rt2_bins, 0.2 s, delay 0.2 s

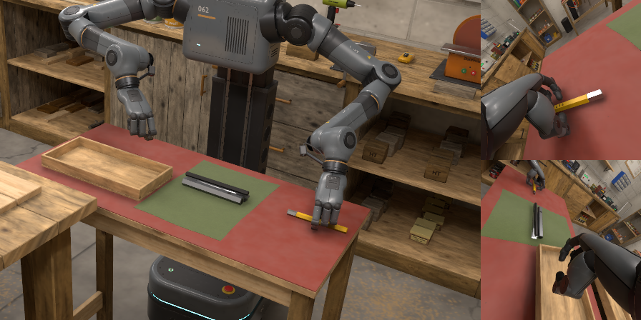R 484 -65 102, 0 0 -100, 59 81 0, 11, tips 17 27 108, 26 65 109, 6 44 74, -13 40 67. L 489 462 -1, 1 -1 -100, -97 -24 -1, 15, tips 17 -24 107, 26 -68 109, 6 -43 75, -13 -40 67. Base. Camera 1792 703 803, -84 -30 -44, -38 92 10

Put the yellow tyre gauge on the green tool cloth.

0 128 128 128 128 128 128 226 128 128 128 128 128 128 128 128 128 128 128 128 128 128 128 128 128 128 235 128 128 128 128 128 128 128 128 128 128 128 128 128 128 128
